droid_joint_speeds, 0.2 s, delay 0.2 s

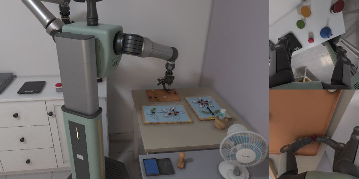R joints 69 27 -91 45 -65 -3 57, 651 -283 6, 6 8 -99, 64 76 10, 9, tips 0 -14 129, 23 102 129, 0 13 131, -23 100 131. L joints 14 134 -5 126 -70 41 -144, 341 444 427, 0 0 -100, 0 -100 0, 126, tips 0 76 145, 23 -74 147, 0 -74 147, -23 -74 147. Torso joints 775. Base. Camera -989 -733 839, 82 37 -44, 42 -91 1

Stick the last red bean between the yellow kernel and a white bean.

[0.06, 0.09, 0.05, 0.17, -0.09, -0.05, 0.07, 1.00, 0.000, 0.007, 0.002, 0.000, -0.020, 0.017, 0.000, 0.000, 0.000, 0.000, -0.016, 0.009, 0.01, 0.00, 0.00, 0.01, 0.00, 0.00, 0.00, 0.00, 0.000, 0.000, 0.000, 0.000, 0.000, 0.000, 0.000, 0.000, 0.000, 0.000, 0.000, 0.000, 0.000, 0.000, 0.000, 0.00]
